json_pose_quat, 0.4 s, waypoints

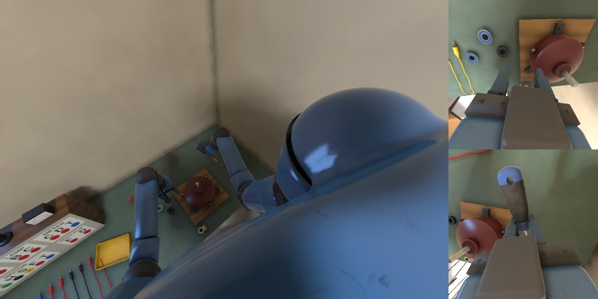R 554 -304 138, 30 21 -93, 34 -93 -10, 26. L 472 -19 153, -7 -14 -99, -15 -98 15, 52. Base. Camera 86 -45 960, 44 -35 -83, -62 -78 0
{"right": {"position": [0.554, -0.304, 0.138], "rotation": [0.081, -0.969, -0.162, -0.170], "gripper": 0.026}, "left": {"position": [0.472, -0.019, 0.153], "rotation": [0.075, 0.994, -0.080, -0.028], "gripper": 0.052}, "base": [0.000, 0.000, 0.000]}

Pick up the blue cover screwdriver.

{"right": {"position": [0.486, -0.275, 0.194], "rotation": [0.177, -0.847, -0.338, -0.369], "gripper": 0.017}, "left": {"position": [0.488, -0.087, 0.230], "rotation": [0.176, 0.961, -0.205, -0.059]}}
